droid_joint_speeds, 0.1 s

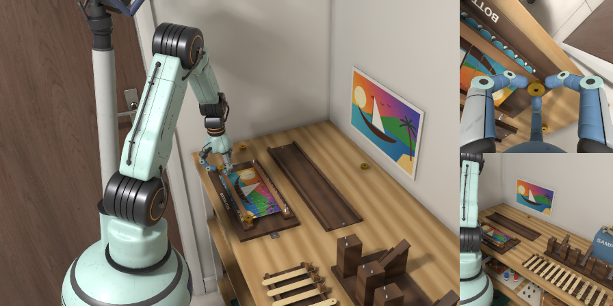R joints -52 27 114 -15 33 -38, 246 357 814, 0 0 -100, -23 97 0, 32, tips 0 -24 133, 21 12 132, -21 12 132. Torso joints 201. Base. Camera -3 -901 1691, 19 82 -54, 95 -28 -10

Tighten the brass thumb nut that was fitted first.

[-0.02, 0.01, -0.01, -0.05, 0.02, -1.71, 0.84, 0.000, 0.000, 0.000, 0.000, 0.000, 0.000, 0.000, 0.000, 0.000, 0.000, 0.000, 0.000, 0.00]
